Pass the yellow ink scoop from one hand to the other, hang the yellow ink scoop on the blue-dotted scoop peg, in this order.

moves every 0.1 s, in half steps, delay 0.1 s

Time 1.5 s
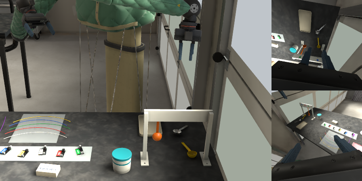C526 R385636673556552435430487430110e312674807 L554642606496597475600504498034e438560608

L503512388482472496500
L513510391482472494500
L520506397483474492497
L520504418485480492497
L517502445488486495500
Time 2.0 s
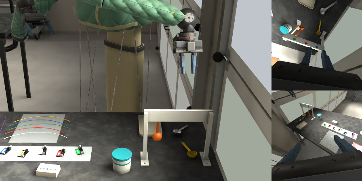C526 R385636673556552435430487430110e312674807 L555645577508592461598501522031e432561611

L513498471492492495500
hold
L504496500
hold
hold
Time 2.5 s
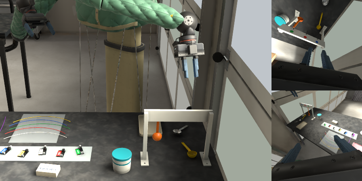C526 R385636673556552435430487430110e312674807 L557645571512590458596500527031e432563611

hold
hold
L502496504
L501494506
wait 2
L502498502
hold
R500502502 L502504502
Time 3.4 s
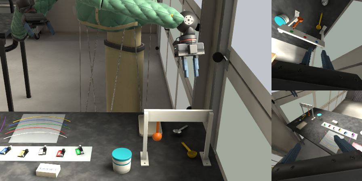C526 R385636673556552435430487430110e312674807 L557645572512590458596500527031e432562611

R500512502e501514494 L502512502e491522505
R502522502e499526492 L502520502e491534505
R502530502e499538492 L500530502e491540505
R500536502e501540494 L500536502e491542505
R500546502e502544500 L500546504e494550503
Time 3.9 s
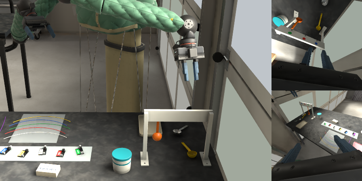C526 R385641673556552435430487430110e312679807 L557650572512590458596500527031e432568611

R502552502e502544502 L502550504e494554503
R502544502e500542500 L502544502e494550503
R502538504e500540496 L502538502e492544503
R502536504e500540496 L500536502e491544505
R502538502e499542494 L500538502e491544505
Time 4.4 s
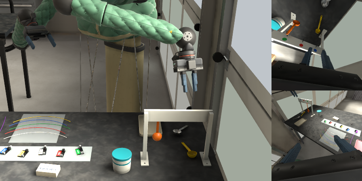C526 R385653673556552435430487430110e312690808 L557662572512590458596500527031e432579611

R500538502e499540494 L500536502e494544503
R500538502e499542494 L502538502e494546503
R500540502e500542496 L502538502e494546503
R502538502e500542496 L502538502e494544503
R502536502e498540496 L500536502e492544503
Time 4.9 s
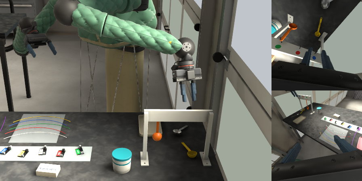C526 R385664673556552435430487430110e312701808 L557673572512590458596500527031e432591611

R502536502e499542494 L500536502e491544505
R500536502e499542494 L500536502e491544505
R500540502e500542496 L502538502e494546503
R500538502e498540496 L502538502e494546503
R502540502e500542498 L502540502e494546503
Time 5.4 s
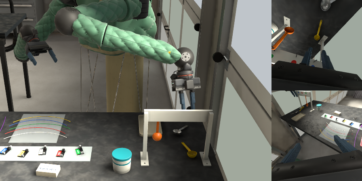C526 R385675673556552435430487430110e312711807 L557684572512590458596500527031e432601611

R502536502e500540496 L500536502e494544503
R502536502e498540496 L500534504e494542503
R500538502e498540496 L500538504e494544503
R500540502e500542496 L502538502e494546503
R500536502e498540496 L502534500e494544503
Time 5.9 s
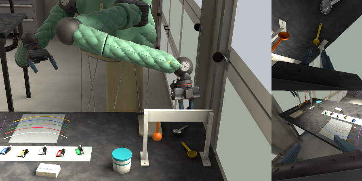C526 R385684673556552435430487430110e312722808 L557693572512590458596500527031e432612611

R502536502e498542496 L500536502e494544503
R502538502e500542496 L500540502e494546503
R500536502e500540496 L500536502e494544503
R500536502e498540496 L502534502e494542503
R500530502e497540492 L502528502e494538503
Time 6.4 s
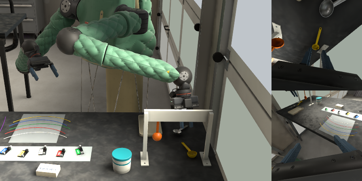C526 R385696673556552435430487430110e312733807 L557705572512590458596500527031e432622611

R502520502e497534488 L502520502e494532503
R502510502e497520492 L500510502
hold
hold
hold
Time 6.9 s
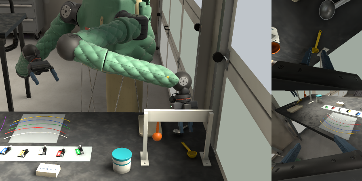C526 R385701673556552435430487430110e312739806 L557710572512590458596500527031e432628611

hold
hold
R500498502 L503514494
L505532486
L508550477
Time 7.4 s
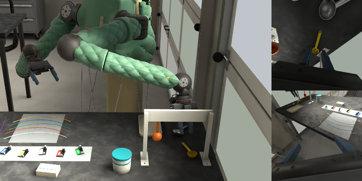C526 R385701673556552435430487430110e312739806 L557712571512590458596500527031e432629611

L511562471500498500500
L509558473
L508544479
L505528488
L503514494
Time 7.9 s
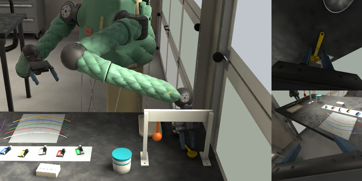C526 R385701673556552435430487430110e312739806 L559725564512590458596500528031e436638609

hold
L500500502
hold
L500498502500500500469
hold
hold
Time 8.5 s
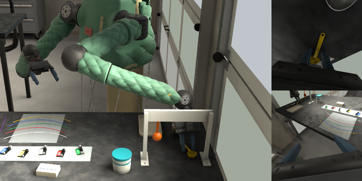C526 R385701673556552435430487430110e312739806 L560728563512590458596500528031e436639608

hold
hold
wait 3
L499486506
L499470512
L496450522498502502500
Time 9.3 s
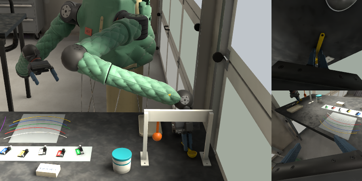C526 R385701673556552435430487430110e312739806 L560727564512590458596500528009e436639608

L491436531497506506500
L487436547493512511500
L484446557489516515500
L484456563486522521500
L482464565486526523500
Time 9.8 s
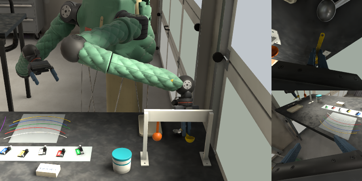C526 R385701673556552435430487430110e312739806 L557714571505589454597506522009e437627608

L480468566484528523500
L476468566484530523500e546472482
L472468562486532521500
L468470563486534519500e553454487
L464472559486534517500e565414494
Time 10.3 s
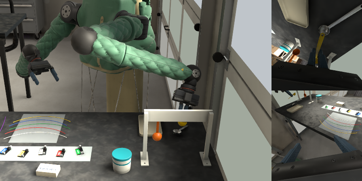C526 R385701673556552435430487430110e312739806 L551705589474579445596527494009e450618604

L460474556487536515500e570396501
L455478552489538511500e558408508
L451480546489538509500e541426510
L446486539491538505500e525438514
L444490535492538501500e514438519
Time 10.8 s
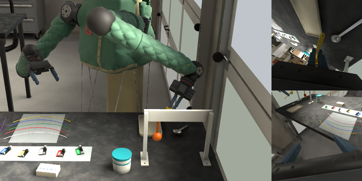C526 R385701673556552435430487430110e312739806 L540699603448569449585535461009e467596603

L441494528492538497500e509430527
L438498522492538495500e511418535
L434500516493538493500e493434533
L435504510493538491500e455472526
L433508504493538487500e423500523
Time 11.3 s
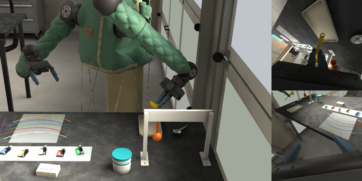C526 R385701673556552435430487430110e312739806 L525699609435566463568529432009e471577610

L432512497493536485500
L431514491494534483500
L431516487494534483500
L433518484494532481500
L434520480494532481500
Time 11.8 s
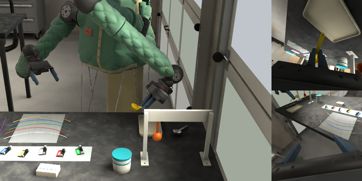C526 R385701673556552435430487430110e312739806 L507703608435574481545517412009e449579617

L432524475492532479500
L430524471492532477500
L433524467494530477500
L433528467494530477500
L445532469494526481500
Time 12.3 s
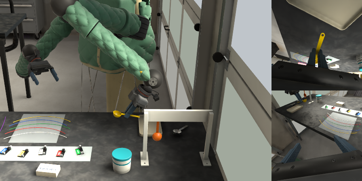C526 R385701673556552435430487430110e312739806 L489709601447584494519505402009e422587630

L456536476493520485500
L475534484497512492500
L491526493498506496500
L502514498
hold
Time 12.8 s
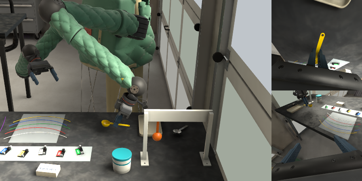C526 R385701673556552435430487430110e312739806 L478718595456590499504500400009e409596637

hold
hold
L502498500
hold
L502498498
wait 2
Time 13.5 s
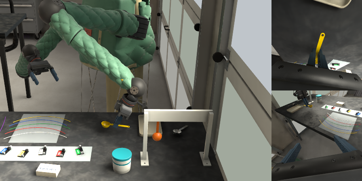C526 R385701673556552435430487430110e312739806 L478719595456590498504500400009e409596637

hold
L502510500
L502524500e503518488
L504536500
L504536500
L504528500
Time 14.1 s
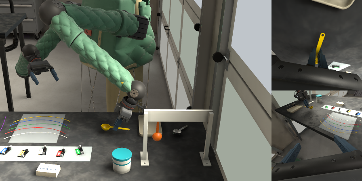C526 R385701673556552435430487430110e312739806 L478723595456590498504500400009e410599635

L502514500500500500523
L502504502
hold
hold
hold
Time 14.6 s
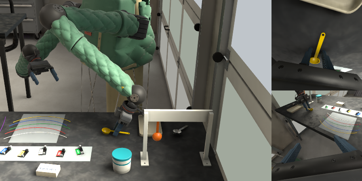C526 R385701673556552435430487430110e312739806 L478727595456590498504500400032e410602633

hold
R509498495500498502500 L508488501
R517500488502496502491 L514474501
R533500475502494504500 L526458501498502502500
R546502464503490508482 L536446499494504501503
R559502453505486511500 L546452500488510503500
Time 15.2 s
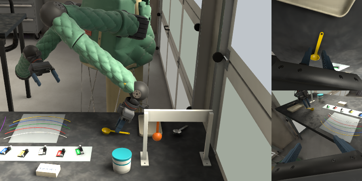C526 R389702669557554438433486427095e312740801 L482721595456590498503499400032e412599633

R563504448505484511491 L550468501482514504505
R565504446505484511500 L552484499477518508500
R566502444505484513491 L552488499473520507500
R563502446505486513500 L548490501471522507500e554498461
R563504448505486511491 L546486502469520507505
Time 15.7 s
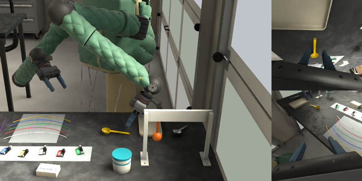C526 R405703655559562449445484418074e316740773 L494715594451586488489480403037e422595626

R563504450505484511500e534490403 L542484504467518507500
R563502448503484510491 L538482504467518505500
R561502448503484510500 L534480503467518505500
R559502449505486511492 L532480505467518505503
R561502450505486513500 L528478505467516505500
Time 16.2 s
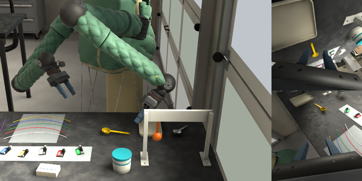C526 R422705640559570460459483410048e324736747 L505712594442577473475452416045e436593617

R563504448505484513492e541474412 L526476504465514505500
R561502448503484510500e544474416 L524474506465514505500
R559502449503486510495e544472420 L521474508465514505500
R553502453503486510500e541470428 L515472508465512505500e562474484
R548500458503488508500 L513472509467510505500e579448490
